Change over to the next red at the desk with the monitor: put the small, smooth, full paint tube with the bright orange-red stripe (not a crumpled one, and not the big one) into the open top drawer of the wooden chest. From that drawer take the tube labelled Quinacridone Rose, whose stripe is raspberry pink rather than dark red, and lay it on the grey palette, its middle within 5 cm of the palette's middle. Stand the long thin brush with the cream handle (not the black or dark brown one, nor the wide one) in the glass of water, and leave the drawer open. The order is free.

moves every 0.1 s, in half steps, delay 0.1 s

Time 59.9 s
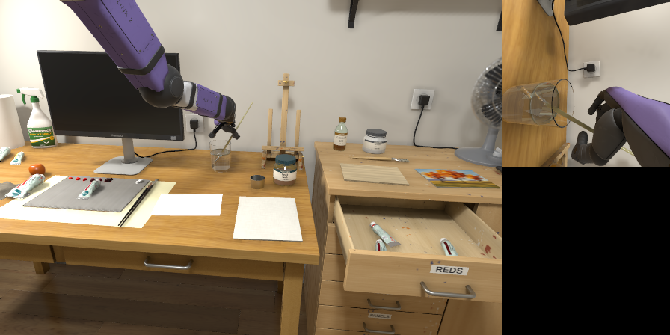C521 R477584555545573551439484578016t517523605i517573605m507535584r492531575l482531564e446523437

R483482486r500500502l500501506
R465466470
R452454457
R450446453
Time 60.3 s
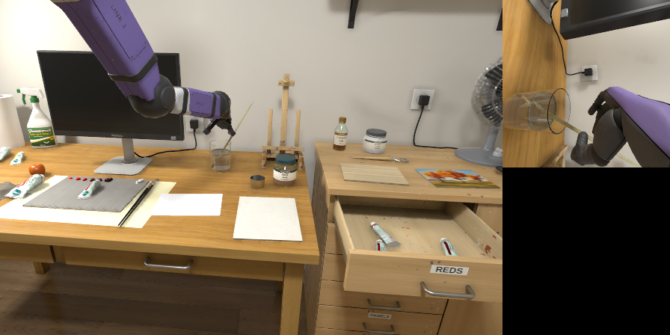C521 R470577549545573551439484578017t517523604i517574605m507536587r492531578l482532570e440530427

R455454459
R465466470
R483480486
R496494495
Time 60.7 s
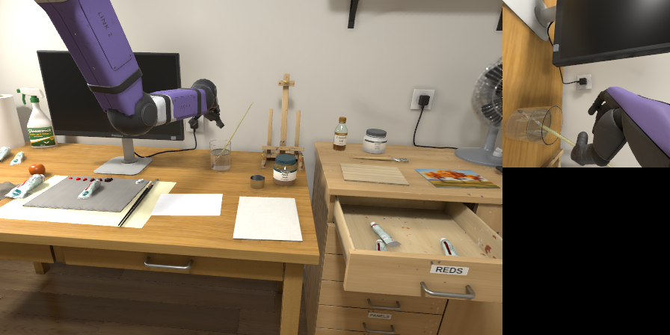C521 R463570542545573551439484578017t517523604i517574605m507536587r492531578l482532570e435534420

hold
hold
hold
hold
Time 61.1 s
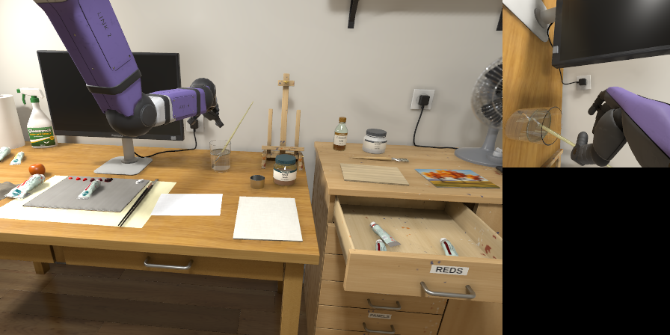C521 R463570542545573551439484578017t517523604i517574605m507536587r492531578l482532570e435535419

R502500501
hold
hold
hold
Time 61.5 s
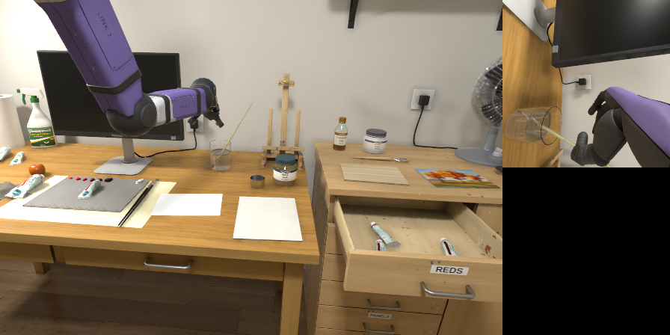C521 R463569542545573551439484578017t517523604i517574605m507536587r492531578l482532570e435534419

done
